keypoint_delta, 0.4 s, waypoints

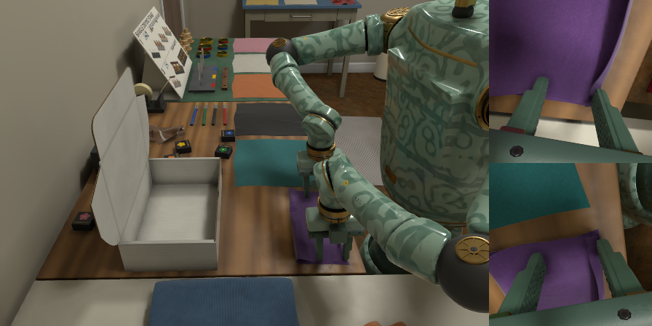R 194 631 778, 8 100 1, 100 -8 0, 53. L 190 631 565, 10 100 0, 100 -10 0, 46. Base. Camera 648, 0 57 82, 100 0 0

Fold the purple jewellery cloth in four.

R505502501490500499499503500 L507502500498501499489498500 B500500500
